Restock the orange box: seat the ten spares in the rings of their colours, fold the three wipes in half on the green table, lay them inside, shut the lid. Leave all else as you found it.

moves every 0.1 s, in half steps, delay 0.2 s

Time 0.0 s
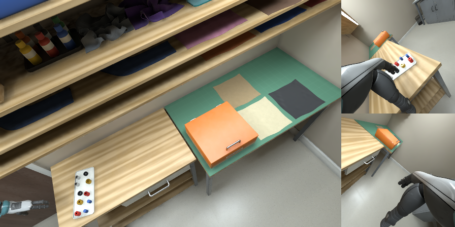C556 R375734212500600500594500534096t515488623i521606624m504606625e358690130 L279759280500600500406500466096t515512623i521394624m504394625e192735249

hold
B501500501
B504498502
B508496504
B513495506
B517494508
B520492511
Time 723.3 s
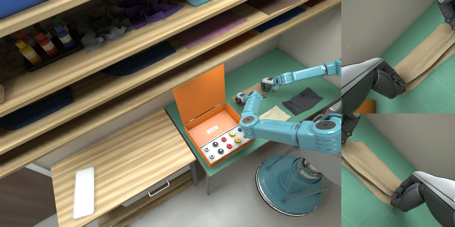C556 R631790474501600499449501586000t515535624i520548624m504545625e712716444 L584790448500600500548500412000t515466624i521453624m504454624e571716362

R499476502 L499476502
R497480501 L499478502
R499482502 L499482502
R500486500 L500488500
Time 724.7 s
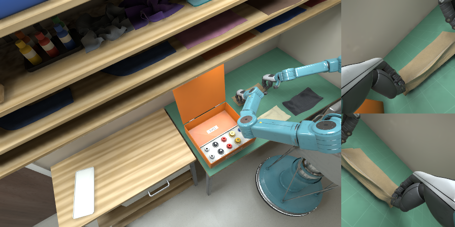C556 R631783474500600500449501586000t515535624i520548624m504545625e714714446 L584782448499600500548500412000t514466624i521453624m504454624e568714361

R511498483502502501500 L509498482
R510498480 L511498481
R510498480 L512500479498500499500
R511500481 L510500480
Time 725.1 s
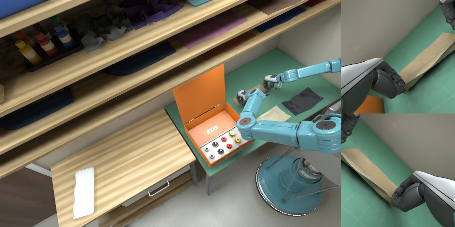C556 R633782470500600500450500586000t515535624i520548624m504545625e717715446 L586782444500600501548500412000t514466624i521453624m504454624e566714358

R511504481e510498503 L510504480
R511508481 L511506481
R510508480 L511510481e495502491
R511510481 L511512481e497502492
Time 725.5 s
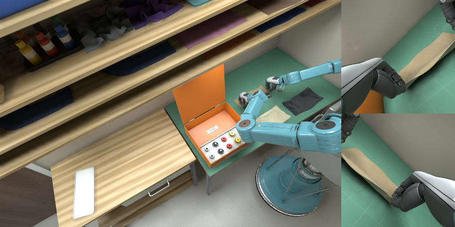C556 R635782467500600501449499586000t515535624i520548624m504545625e719715446 L588782441500600500548500412000t514466624i521453624m504454624e566715357

R511512481 L509510482e498504490
R511512483 L511510481e499506488
R509512482 L511512483
R509510482 L511512483
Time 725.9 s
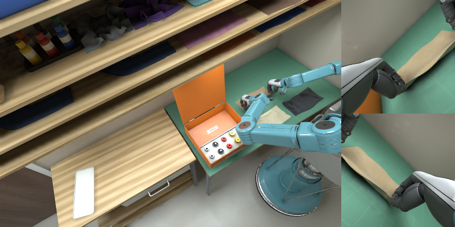C556 R638785462500600500450500586000t515535624i520548624m504545625e721716445 L591784436500600500548500412000t515466624i521453624m504454624e565716354

R508512484 L510512485
R509510487 L507510486
R507508490 L505508489
R504506493 L504506493
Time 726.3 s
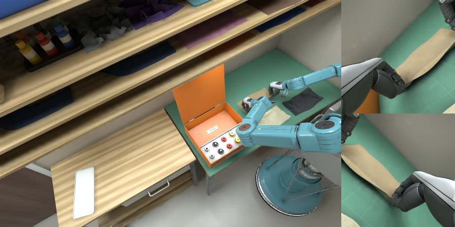C556 R639787459500600500449500586000t515535624i520548624m504545625e723718444 L593787433500600500548500412000t514466624i521453624m504454624e565718352

R502504496 L502504496
L501502498
hold
hold
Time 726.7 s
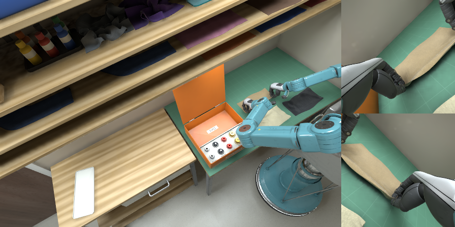C556 R640788458500600500449500586000t515535624i520548624m504545625e723719443 L593788432500600500548500412000t515466624i521453624m504454624e565718351

hold
R501500498t501510497i500497499m500499499 L501500498t502490497i500506498m501499500
Rt501501499i501508501m500510500 Lt501499499i501494501m500489502
R502500496t500491501i501518502m500521501 L502500496t501509500i500482502m500484501
Rt500486501i500521501m500524501 Lt500513501i500479501m500481501
R502500496i500516500 L502500496t500512501i500481499m500485500
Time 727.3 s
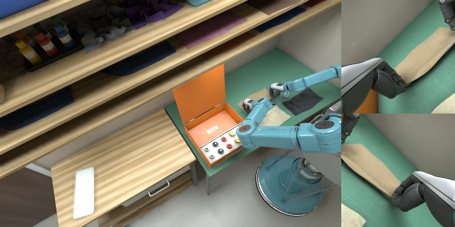C556 R640788458500600500449500586006t515534623i521556625m504555625e723719443 L593788432501600500548500412005t515466623i521448626m504445625e565718351

R502500496i500508500 Lm500490501
R502500496 L502500496m500495500
R502500496 L502500496
L502500496m500499500
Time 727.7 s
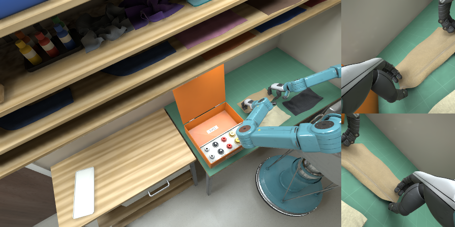C556 R641788457500600500449500586034t515522624i521571626m504571626e724719443 L594788431501600500548500412033t515478624i521429625m504429625e565718351

R502500496
L501500498
hold
hold
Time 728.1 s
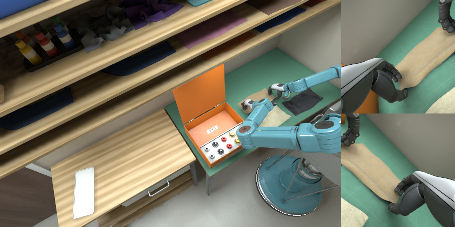C556 R641788456500600500449500586035t515522624i521572626m504572626e724719443 L594788430500600500548500412035t515478624i521429625m504428625e565719350

hold
R502494501 L502494501
R503486499 L503486499
R504478500 L503476499
R504472500500498500500 L503472499
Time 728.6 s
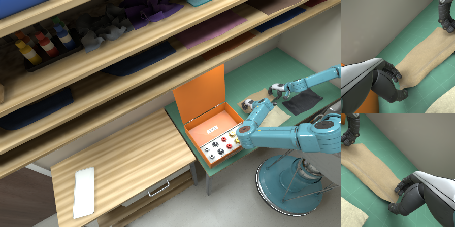C556 R641786456500600500449500586035t515522624i521572626m504572626e725719443 L594786430501600500548500412035t515478624i521429625m504428625e565718350

R504472500 L504472497
R505476498 L504478497500502500500
R504482497 L501482498
R502488501 L500486500502500501500
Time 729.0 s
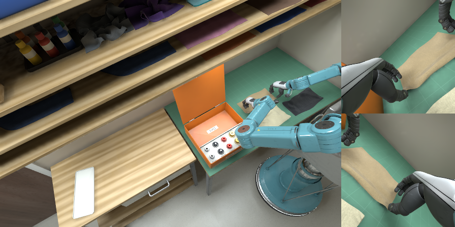C556 R642781456500600500449500586035t515522624i521572626m504572626e726717445 L595781430500600500548500412035t515478624i521429625m504428625e563717350

R500494500
hold
hold
hold
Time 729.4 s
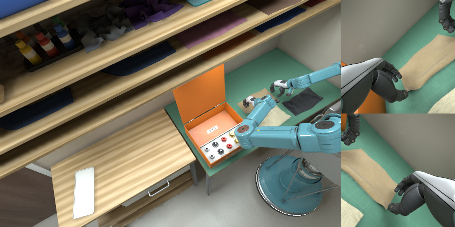C556 R642779456500600500449500586035t515522624i521572626m504572626e727716445 L595779430500600501548501412035t515478624i521429625m504428625e563716350

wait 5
R502506496 L505506498e500498504
R504514491 L509514495
R505524485 L514524494
R507530481e499510493 L514532494
R505532485 L512532495
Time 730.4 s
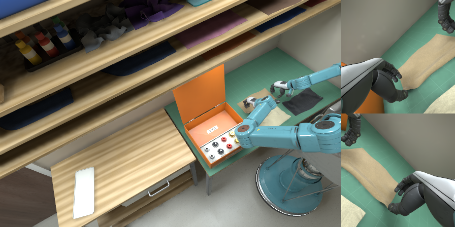C556 R643781455500600500449500586035t515522624i521572626m504572626e727717445 L596781429500600501548501412035t515478624i521429625m504428625e563716350

R502528492 L508528497
R501522494 L505522498
R502516496 L503516499
hold
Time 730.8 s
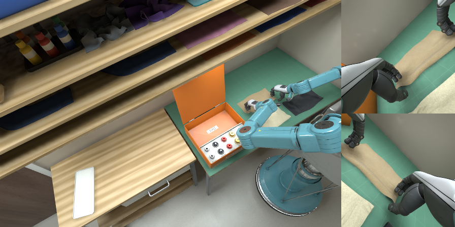C556 R644787452500600500449500586035t515522624i521572626m504572626e727719443 L598787428500600501548501412035t515478624i521429625m504428625e566719350

L500502500
R499500502
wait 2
R500500500
hold
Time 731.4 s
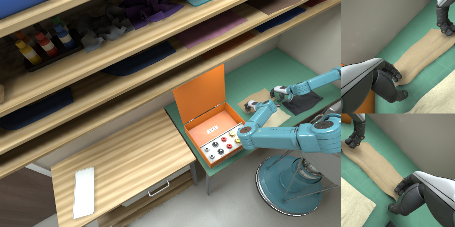C556 R644789452500600500449500586035t515522624i521572626m504572626e727720442 L599789428500600501548501412035t515478624i521429625m504428625e567720350

R500502500 L500502500
R500504500 L500506500
R500506500 L500508500
R500508500 L500508500
R500508500 L500508500
R500506500 L500508500
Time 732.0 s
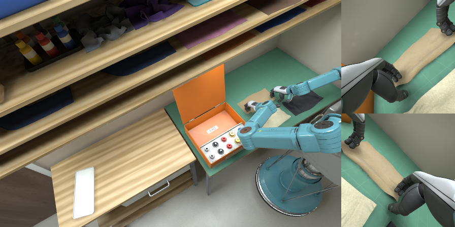C556 R644790452500600500449500586035t515522624i521572626m504572626e727720442 L599790428500600501548501412035t515478624i521429625m504428625e567721350

R500506500 L500508500
R501508498 L500510500
R501508498
L501508498
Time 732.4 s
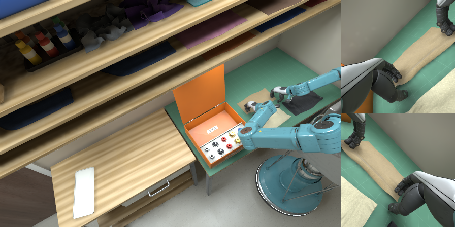C556 R644790452500600501449499586034t515522624i521571625m504571625e726721442 L599791429500600501548501412034t515479624i521429625m504430625e567721350

Lt500499501m500498501
Rm500501500
Li500498500
Li500499500
Rt500501500 L501508498499500502500t501499500m500498501
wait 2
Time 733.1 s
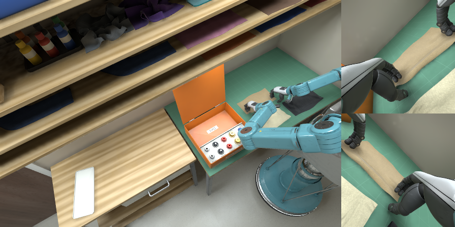C556 R644790452499600501449499586035t515522624i521571625m504571625e726721442 L599790428500600501548501412034t515478625i521428625m504429625e567721350

R500508500t500503500i500497500m500498500 L500508500t500495499i500502500m500502500
R499508502t500505500i500495500m500495500 L497508501t500493499i500504500m500505500
R498508504t500506500i500495500 L496508505i500504500
R498508504t500506500i500494500m500495500 L495508506i500504500m500505500
R498508504t500505500i500494500m500495500 L496506505i500504500m500505500
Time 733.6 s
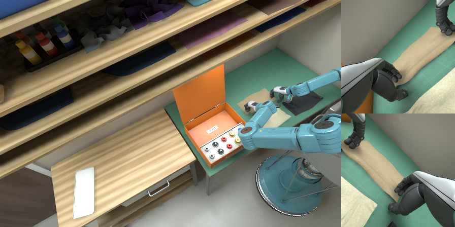C556 R644790452499600501449499586030t515524625i521569626m504568625e726721442 L599790429499600501548501412030t515476625i521431625m504431625e568721351

R498508504t500506500i500494500m500495500 L496506505i500504500m500504500
R498508504t500506500i500494500m500495500 L496506505t500495500i500504500m500504500
R498508504t500506500i500494500m500495500 L496506505i500504500m500504500
R498508504t500506500i500493500m500495500 L495506506t500495500i500504500m500504500
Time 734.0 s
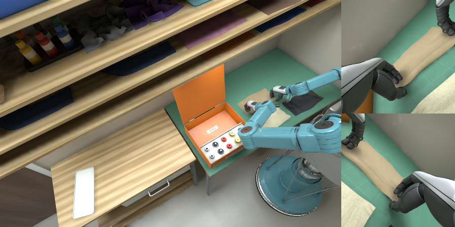C556 R643790454499600501449499586019t515529625i521564626m504563625e726721442 L598790430499600501548501412021t515472624i521436625m504437625e568721351

R498508504t500507499i500493499m500495500 L495506506t500494499i500504500m500504500
R497508505t500504499i500497499m500494500 L493508505t501492499i500504500m500504500
R497508505m500494499 L492506507t501491499i500504500m500504500
R496508507m500493499 L492506507i500505500m500504500
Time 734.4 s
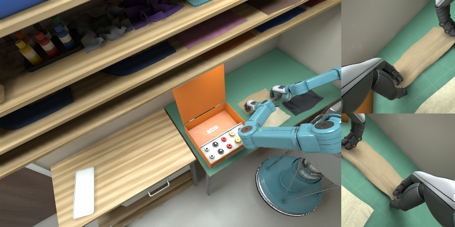C556 R642790454499600501449499586012t515531626i521558626m504558626e725721442 L598790431500600500548501412018t514474625i521440625m504441625e568721352

R498508508t501509498i500497500m500498499 L494506508t500492499i500505500m500504500
R498506508t501515496i500494498m500498498 L492508507t500492499i500505500m500504500
Rt502521494i500491497m500497497 Lt500492499i500505500m500504500
L494506504t500491499i500505499m500504500
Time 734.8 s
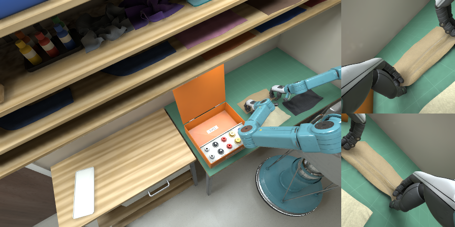C556 R642790455500600500449500586011t515529626i521556625m504554626e724720442 L597790432500600500548501412007t515469625i521446625m504447625e568721352

Rm501495498 Lt501490499i500505499m500504500
R500506504 Lt500490499m500504500
Lt500490499
L497508501t500489499
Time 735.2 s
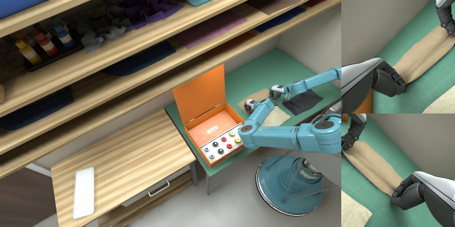C556 R641790456500600500449500586000t518538624i521551624m504556625e724720442 L597790432500600500548500412001t515467626i522451625m504451625e568721352

Lt501487496i499505498m500503499
Lt501482494i498509497m501505498
R504506502 Lt502477492i498512495m501506497
R504504502 L497506501
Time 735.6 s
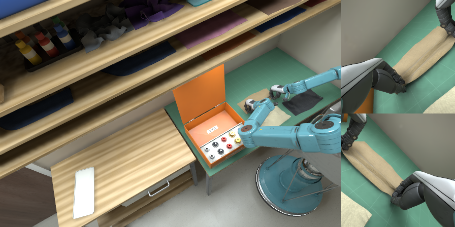C556 R641790456500600501449499586000t518539624i521551624m504554625e724720442 L597790432500600500548501412000t515466627i522451625m504452626e568721353

R503498504 L496500500t502477493
R501490503 L497492501
R501482503 L497480501
R499474502500502500500m500497499 L499474502
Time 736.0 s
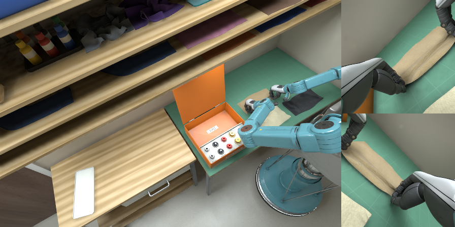C556 R641790456500600500449499586000t517540623i521551624m504554625e724720442 L596790432500600500548500412000t514466626i521453624m504452626e568721352

R498472504 L499472502
R498476504 L497476501
R498478504 L499478502
R499482502 L499482502
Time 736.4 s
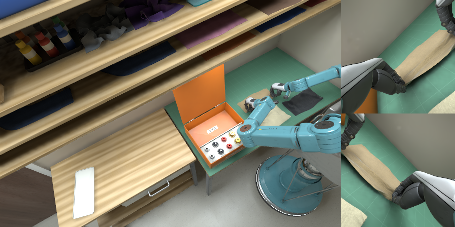C556 R641785457500600500449500586000t516543622i521551624m504553624e725719443 L596785433499600501548501412000t514466626i521453624m504452626e567719352

R499488502498500499500 L499488502498498499500
R499494502 L500492500
hold
L500500500
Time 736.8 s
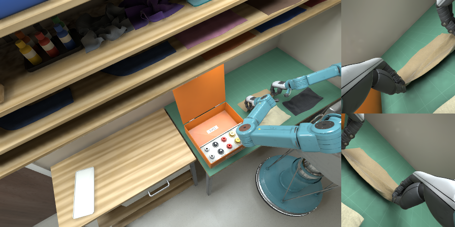C556 R641781457500600500449500586000t516543622i521551624m504553624e725717445 L596781433500600500548500413000t514466626i521453624m504452626e566718353

hold
R500500500
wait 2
R499492502 L499494502
R497484505 L497486505
